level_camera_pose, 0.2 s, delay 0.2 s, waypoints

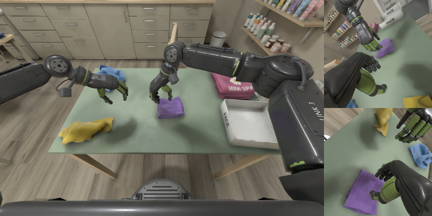R 8 434 389, 31 95 -1, -95 31 0, 42, tips 15 18 124, 21 75 125, 4 75 125, -13 76 122, -28 78 110. L -194 404 363, 14 99 4, -95 15 -29, 48, tips 15 -14 125, 21 -76 125, 4 -76 125, -12 -79 122, -28 -79 109. Base. Head 0 52. Camera 521, 0 79 61, 100 0 0
R502608347531595499405531500042t500500500i500500500m500500500r500500500l500500500 L451601341514599504405515471048t500500500i500500500m500500500r500500500l500500500 B500500500 E500500

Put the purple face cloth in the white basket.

R497610347534594500406534499042r500501500 L446601339513599504406514467034t500488498i500507499m500504499r500504500
